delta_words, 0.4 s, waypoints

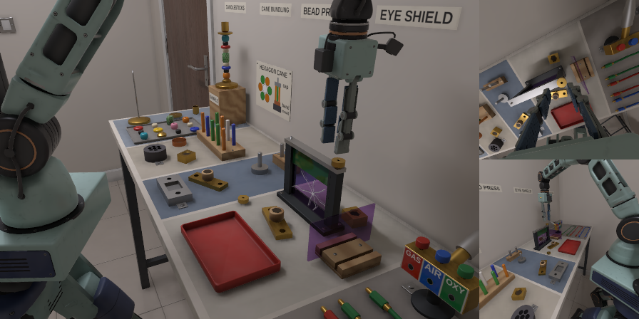R 179 249 647, -1 100 3, 27 3 -96, 42. Base. Camera 461, -1 41 91, 100 1 0

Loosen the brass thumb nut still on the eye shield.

R right 10 down 36 near 6 tipnear 1 cw 3 tipright 1 B500500500
